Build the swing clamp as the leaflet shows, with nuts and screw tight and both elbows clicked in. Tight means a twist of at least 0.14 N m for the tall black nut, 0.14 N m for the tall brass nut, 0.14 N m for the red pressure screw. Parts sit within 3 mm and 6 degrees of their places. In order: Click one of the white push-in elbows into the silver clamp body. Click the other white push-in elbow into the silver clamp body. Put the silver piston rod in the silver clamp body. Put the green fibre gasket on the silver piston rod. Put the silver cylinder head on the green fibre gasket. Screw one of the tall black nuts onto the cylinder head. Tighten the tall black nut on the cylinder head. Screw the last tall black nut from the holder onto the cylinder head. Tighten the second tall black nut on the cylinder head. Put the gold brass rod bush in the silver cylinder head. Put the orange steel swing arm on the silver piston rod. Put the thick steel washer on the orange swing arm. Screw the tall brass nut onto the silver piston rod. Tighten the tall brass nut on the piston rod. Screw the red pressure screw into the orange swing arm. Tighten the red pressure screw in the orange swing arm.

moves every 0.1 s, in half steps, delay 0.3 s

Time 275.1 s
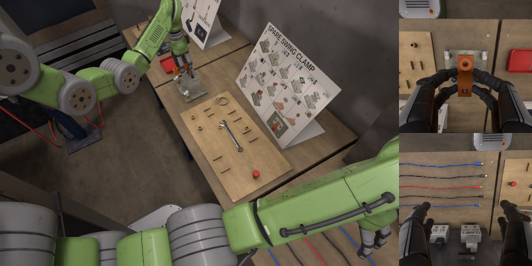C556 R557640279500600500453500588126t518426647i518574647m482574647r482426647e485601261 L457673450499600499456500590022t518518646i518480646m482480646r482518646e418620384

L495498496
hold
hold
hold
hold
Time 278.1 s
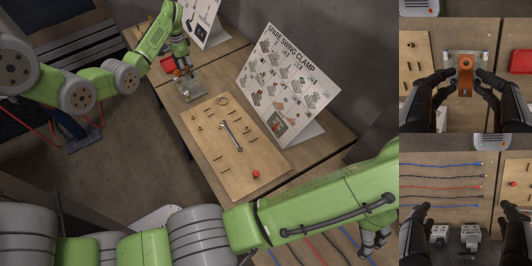C556 R557640279500600500453500588126t518426647i518574647m482574647r482426647e485601261 L457676450499600499456501590034t518525647i518475647m482475646r482525646e418621384

L541494464486428492500t501500500i500502500m500502500r500499500
L551530454484412488500t500502500r500499500
L553540452485404483500r500500501
L552542450489404481500
L552542450493404479500
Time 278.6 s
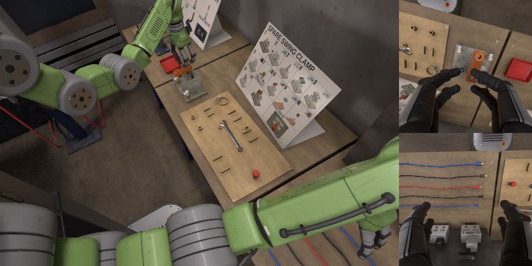C556 R557640279500600500453500588126t518426647i518574647m482574647r482426647e485601261 L462665446504600494430507571017t518516646i518483646m482483646r482518645e420618385

L551542448496406479500
L552544447500404477500
L546552455502418478500
L534566466502440484500
L519566482503464490500
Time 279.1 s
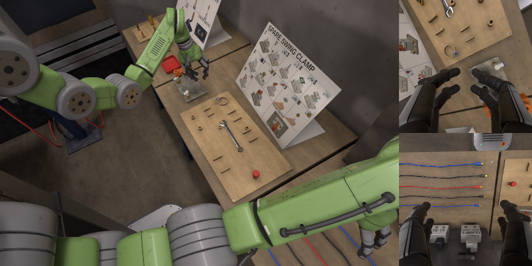C556 R557640279500600500453500588126t518426647i518574647m482574647r482426647e485601261 L478676433526597500404525487021t518519646i518482647m482482646r482518646e416634370

L507554491
L500534497502496497500
L498520499
hold
L498500499
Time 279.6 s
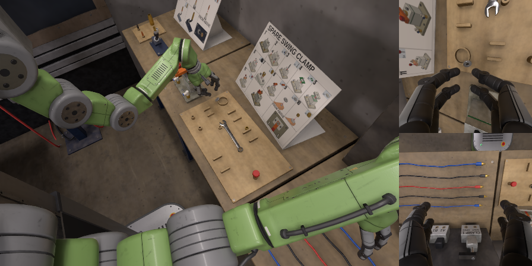C556 R557640279500600500453500588126t518426647i518574647m482574647r482426647e485601261 L485690427532594512419534452021t518519646i518482647m482482646r482518646e413639362

L498498499
hold
hold
hold
hold
hold
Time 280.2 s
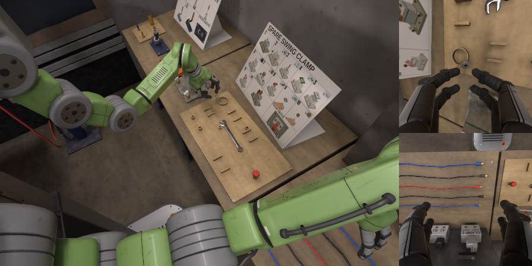C556 R557640279500600500453500588126t518426647i518574647m482574647r482426647e485601261 L485693427532594513419535453021t518519646i518482647m482482646r482518646e413640362

L497500500
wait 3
L500500500493488505500
L500502500485474509500
L500504503481466511500
L500508503479462511500
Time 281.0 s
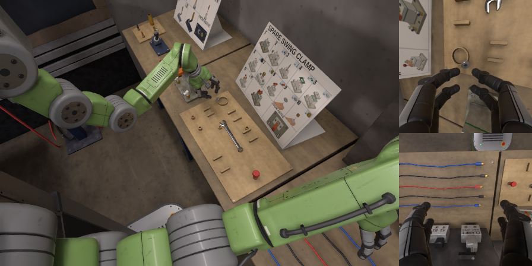C556 R557640279500600500453500588126t518426647i518574647m482574647r482426647e485601261 L485693427532594513419534452021t518519646i518482647m482482646r482518646e413640362

L500508503477462510500
L500508503477462507500
L499508502476462504500
L499506502475462503500
L500514500479468501500
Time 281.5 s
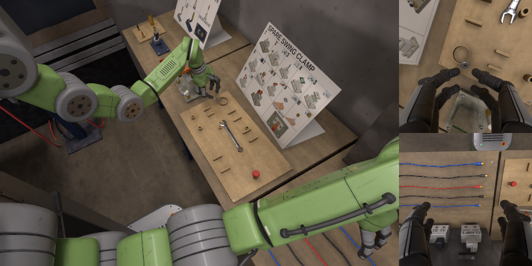C556 R557640279500600500453500588126t518426647i518574647m482574647r482426647e485601261 L485696428520598502439514422021t518519646i518482647m482482646r482518646e420634369

L503522500484476500500
L504526498493486499500
L505524497
L504520495500500500500
L500510497t500498500i500503500m500502500r500498500
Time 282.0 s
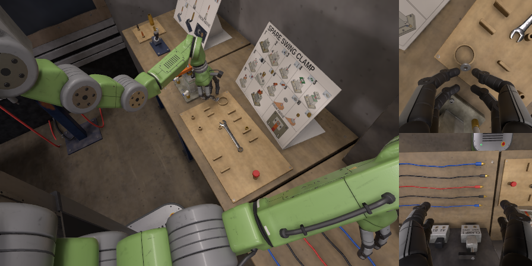C556 R557640279500600500453500588126t518426647i518574647m482574647r482426647e485601261 L486700428520598491460500408021t518519646i518482647m482482646r482518646e423630375

L498502499t500495500i500505500m500505500r500496500
Li500505500
Lt500501500i500501500m500505500r500496500
Lt500501500m500505500r500496500
Li500500499m500505500r500496500
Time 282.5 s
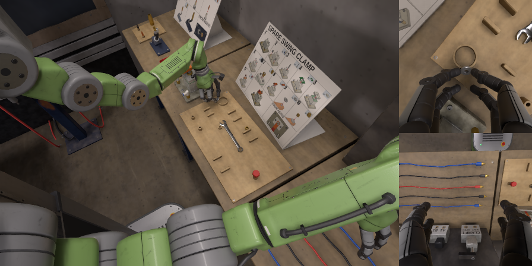C556 R557640279500600500453500588126t518426647i518574647m482574647r482426647e485601261 L487703427519598491460500408015t518516647i518484647m482485647r482516646e424630375

Lm500505500r500496500
Lm500505500r500496500
Lm500505500r500496500
Lr500496500
Lr500496500
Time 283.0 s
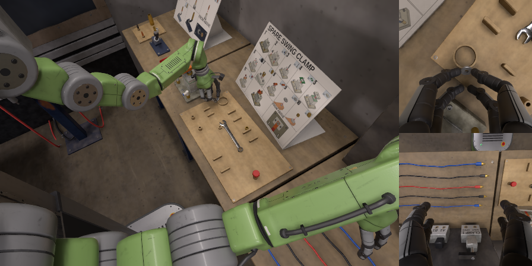C556 R557640279500600500453500588126t518426647i518574647m482574647r482426647e485601261 L487703427520598491460500408017t518517647i518484646m482491647r482511646e424630375

Lr500496500
Lt500497499i500503499m500504498r500497499
Lt500494498i500508498m500509496r500493497
Lt500493498i500509497m500511495r500492496
Lm500510496
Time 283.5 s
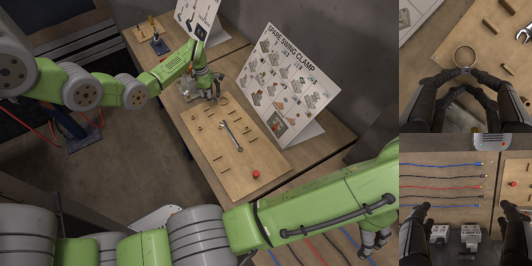C556 R557640279500600500453500588126t518426647i518574647m482574647r482426647e485601261 L487703427519598491460500408017t518517647i518484646m482494647r482508647e424630375

Lt500495498i500506498m500510496r500491496
Lt500494498
hold
hold
L498498499
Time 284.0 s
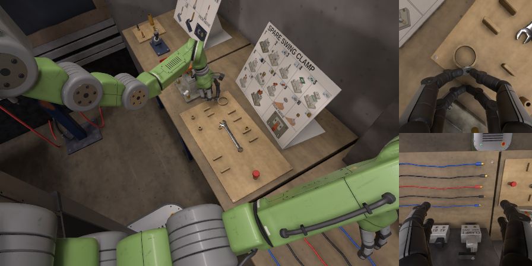C556 R557640279500600500453500588126t518426647i518574647m482574647r482426647e485601261 L487703428520598491460500408010t518514646i518488645m482496647r482507646e424630375

hold
L498496499t500495498i500505499m500509496r500492497
L498492499t500498499i500502499m500506497r500495498
L498490499
L500486500
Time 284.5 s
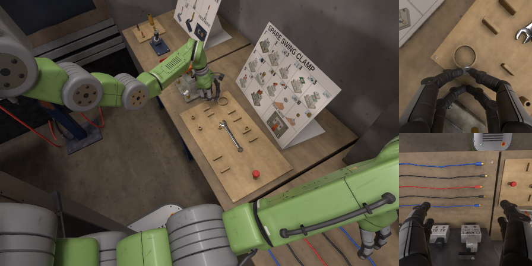C556 R557640279500600500453500588126t518426647i518574647m482574647r482426647e485601261 L486703427520598491460500408008t518513646i518489645m482496647r482508646e424630375

L498484499i500502500m500506498
L498482499
L498484499
L498486499
hold
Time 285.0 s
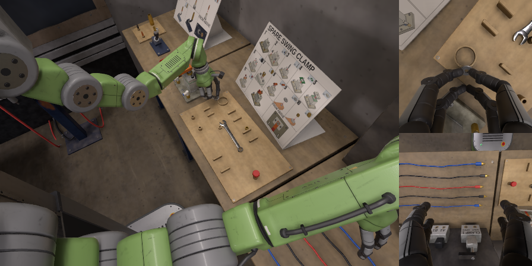C556 R557640279500600500453500588126t518426647i518574647m482574647r482426647e485601261 L487700427520598491460500408008t518512646i518488646m482496647r482508646e423630375

hold
hold
L498474499
L497448500
L489424511502508504500
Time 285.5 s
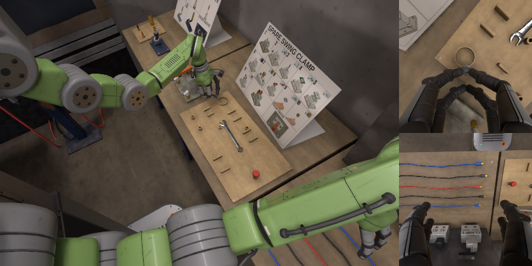C556 R557640279500600500453500588126t518426647i518574647m482574647r482426647e485601261 L487698427520598491460500408008t518512646i518488646m482496647r482508646e423630375

L476414524505516509500i500502499m500507497r500494498
L459414546509530515500t500498499i500503498r500493497
L443422562511540521500t500497499i500504498m500508496r500492497
L435426573516546525500i500505498m500509495r500491496
L431426575519548525500t500496499i500506498m500510495r500490496
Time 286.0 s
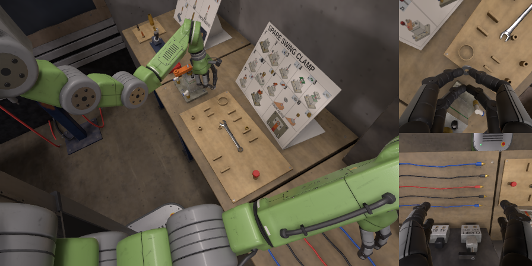C556 R557640279500600500453500588126t518426647i518574647m482574647r482426647e485601261 L483683431516599493454501411008t518513646i518489646m482496647r482508647e423629376

L430428573520548523500
L433432569520546520500
L440460560520542516500
L453492547516532512500
L472516526509520507500
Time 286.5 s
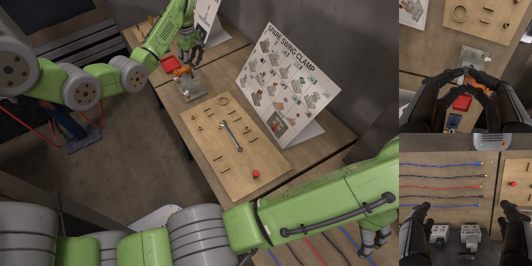C556 R557640279500600500453500588126t518426647i518574647m482574647r482426647e485601261 L466665450496600506422501437008t518513646i518489645m482496646r482508646e425620384

L487522513505508504500
L496520502t500497498i500504498m500508496r500492496
L498510499t500499499i500501499m500506498r500494498
hold
L498500496
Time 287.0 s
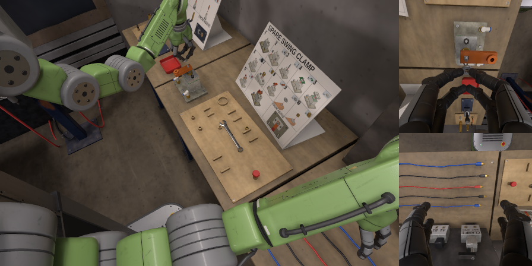C556 R557640279500600500453500588126t518426647i518574647m482574647r482426647e485601261 L458665459491598516411500454008t518513646i518489645m482496646r482508646e422620385

Lm500506497
hold
hold
L500498497
L501500493
L504502488
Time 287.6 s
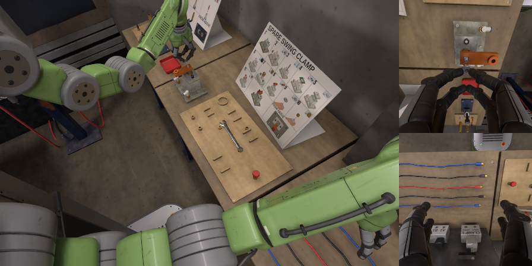C556 R557640279500600500453500588126t518426647i518574647m482574647r482426647e485601261 L458666459491598517411500454008t518513646i518489645m482496647r482508647e422620385

L504502488
L504502488
L504502488
L504504488
L501506493
L498508496
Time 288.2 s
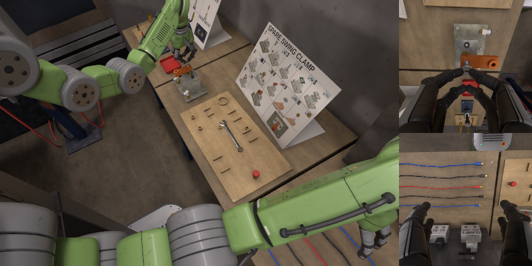C556 R557640279500600500453500588126t518426647i518574647m482574647r482426647e485601261 L460667457491598517411500454008t518513646i518489645m482496647r482508647e422621383

L498508499
L500508497
L500508497
L498508499
L498504499
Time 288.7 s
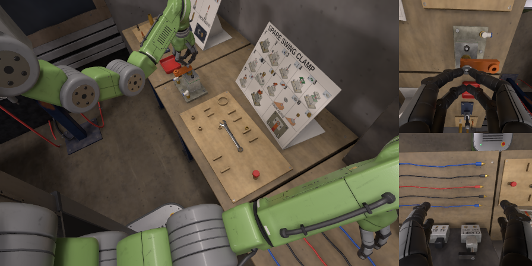C556 R557640279500600500453500588126t518426647i518574647m482574647r482426647e485601261 L460669456491598517411500453008t518513646i518489645m482496647r482508647e422622383

hold
hold
Li500501500m500505498r500495498
Lt500501501i500499501m500500499r500499499
Lt500503501i500496501m500491500r500506500
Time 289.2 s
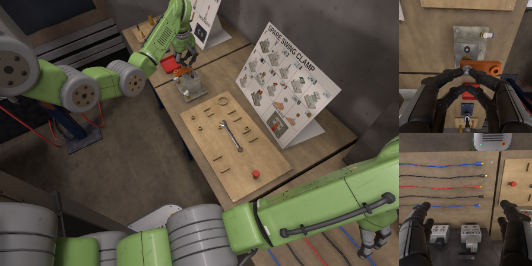C556 R557640279500600500453500588126t518426647i518574647m482574647r482426647e485601261 L460671456491598517411500454008t518513646i518489645m482496647r482508647e422623383

Lt500505501i500494501m500487500r500509500
Li500495501
hold
hold
hold
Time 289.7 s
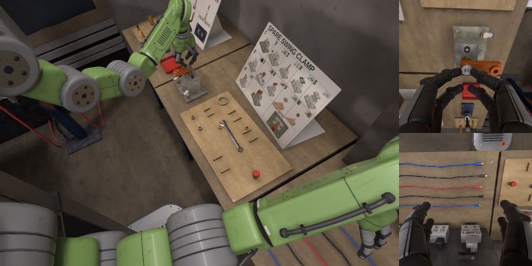C556 R557640279500600500453500588126t518426647i518574647m482574647r482426647e485601261 L460671456491598517411500454017t518517647i518484646m482485647r482515647e422623383

L499492494t500496500i500504500m500505500r500496500
L504472488t500495500i500505500m500506500r500495500
L518460474t500497499i500504498m500505498r500496498
L542476447497498498500t500499500i500501500m500500499r500499500
L563504420494498498500t500501500r500501500
L574524406492498497500m500498501
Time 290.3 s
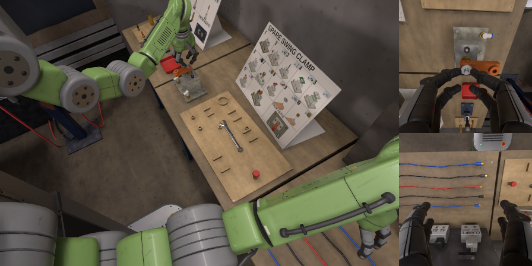C556 R557640279500600500453500588126t518426647i518574647m482574647r482426647e485601261 L461668454491598517411500454011t518514647i518486647m482487647r482514647e423622382

L577532402492496497500
L577538402492496497500
L575538404494496495500
L575536404492498494500
L575536404492498494500
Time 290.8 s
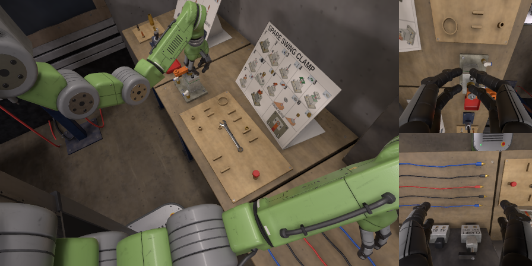C556 R557640279500600500453500588126t518426647i518574647m482574647r482426647e485601261 L476670436493599512412500452012t518514646i518486647m482486647r482514646e427625375

L577536405492496494500
L577536405494496495500
L577536405494498495500
L572534409492498494500
L563530420492498494500
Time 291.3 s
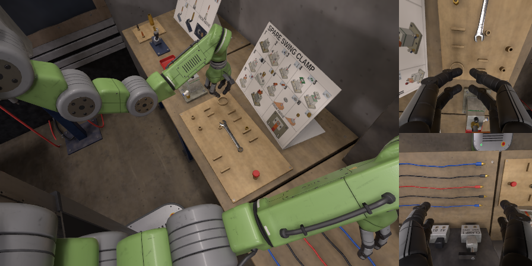C556 R557640279500600500453500588126t518426647i518574647m482574647r482426647e485601261 L497680412496600506414500449012t518514646i518486647m482486647r482514646e435627366

L551524435494498495500
L535520456
L520516475498498496500
L509512489
L500506497
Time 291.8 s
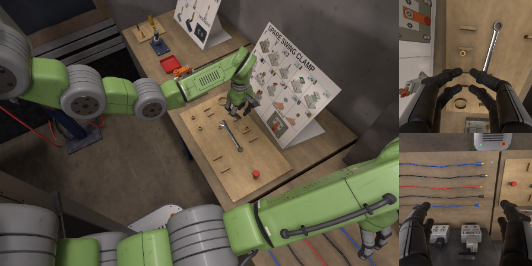C556 R557640279500600500453500588126t518426647i518574647m482574647r482426647e485601261 L515689390498600501415499447012t518514646i518486647m482486647r482514646e444623359

L497502500
hold
hold
hold
hold
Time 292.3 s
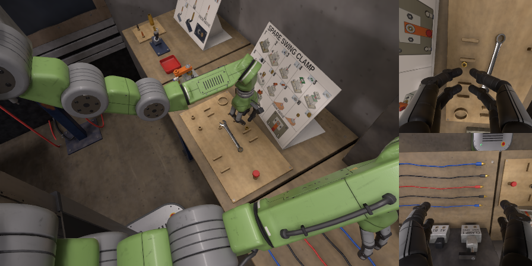C556 R557640279500600500453500588126t518426647i518574647m482574647r482426647e485601261 L518692386500600500415500447012t518514646i518486647m482486647r482514646e445623358

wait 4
L498516503500502500500t500504500i500496500m500496500r500504500
L499534504
L499544502500502500500t500503500i500496500
L499540502
L497534500
L497524500
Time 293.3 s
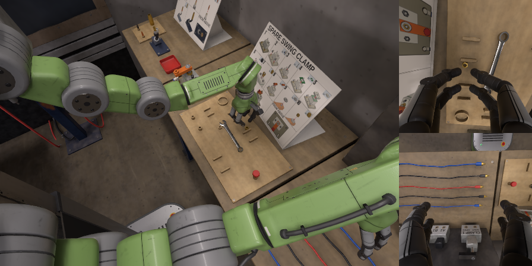C556 R557640279500600500453500588126t518426647i518574647m482574647r482426647e485601261 L518697387500600500415500447018t518518646i518483647m482483647r482517646e447621359

L497514500
L496508499
hold
L496500499
Lt500497500i500503500m500503500r500497500
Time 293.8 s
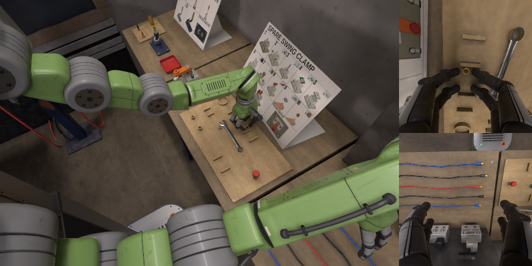C556 R557640279500600500453500588126t518426647i518574647m482574647r482426647e485601261 L518704387500600500415500448020t518518646i518482647m482482647r482518646e449620360

Lt500495500i500505500m500505500r500495500
hold
Lt500499499i500503499m500503499r500498499
Lt500495498i500507497m500507497r500493497
hold
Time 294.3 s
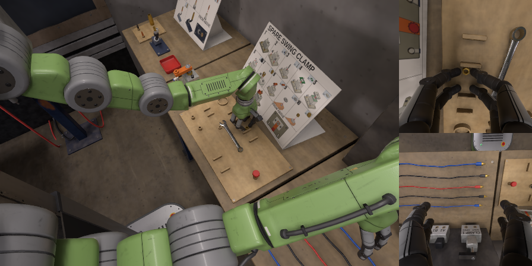C556 R557640279500600500453500588126t518426647i518574647m482574647r482426647e485601261 L518704387500600500415500448012t518514646i518486647m482486647r482514647e449620360

Lr500495499
Li500505499m500502500
hold
hold
hold
